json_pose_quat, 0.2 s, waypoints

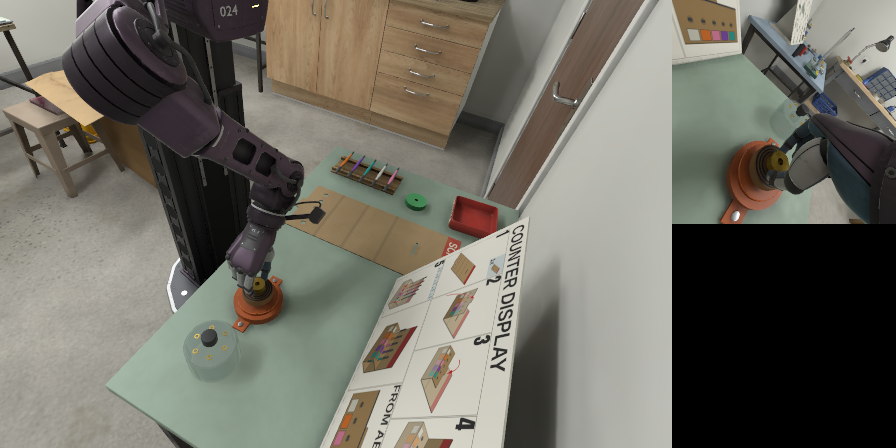R 408 -245 65, 0 0 -100, 22 -98 0, 14, tips 13 20 104, 13 57 105, 5 37 62, -9 34 55, -18 33 50. Base. Camera 712 -485 598, -39 60 -70, 78 62 10
{"arm": {"position": [0.408, -0.245, 0.065], "rotation": [0.002, 0.994, 0.112, 0.000], "gripper": 0.014, "thumb": [0.013, 0.020, 0.104], "index": [0.013, 0.057, 0.105], "middle": [0.005, 0.037, 0.062], "ring": [-0.009, 0.034, 0.055], "little": [-0.018, 0.033, 0.050]}, "base": [0.000, 0.000, 0.000]}

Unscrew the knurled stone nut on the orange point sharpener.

{"arm": {"position": [0.408, -0.244, 0.064], "rotation": [0.001, 0.941, 0.339, 0.000], "gripper": 0.000, "thumb": [0.014, 0.035, 0.100], "index": [0.015, 0.044, 0.101], "middle": [0.005, 0.037, 0.060], "ring": [-0.009, 0.034, 0.053], "little": [-0.018, 0.033, 0.048]}}
